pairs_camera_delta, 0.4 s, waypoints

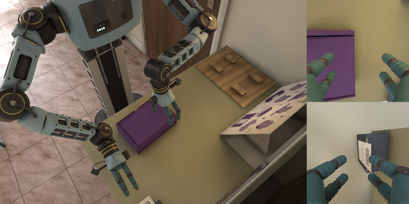R -77 297 797, 53 81 -26, -6 34 94, 36, tips 19 -26 131, 19 26 131, -19 26 131, -19 -26 131. L 51 43 923, 17 66 73, 62 50 -60, 80, tips 18 48 131, 19 -48 131, -19 -48 131, -19 48 131. Base. Camera 938, -5 -55 -83

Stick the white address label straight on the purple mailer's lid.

R: position x=+8 y=+29 z=+31 rotation rx=-12.8 ry=+3.6 rz=-6.4 grip=+1 thumb thumb_x=+0 thumb_y=+0 thumb_z=+0 index index_x=+0 index_y=+0 index_z=+0 middle middle_x=+0 middle_y=+0 middle_z=+0 ring ring_x=+0 ring_y=+0 ring_z=+0 | L: position x=+22 y=+2 z=-10 rotation rx=-2.8 ry=+2.0 rz=-1.2 grip=+1 thumb thumb_x=+0 thumb_y=+0 thumb_z=+0 index index_x=+0 index_y=+0 index_z=+0 middle middle_x=+0 middle_y=+0 middle_z=+0 ring ring_x=+0 ring_y=+0 ring_z=+0 | base forward=+0 left=+0 turn_left=+0.0
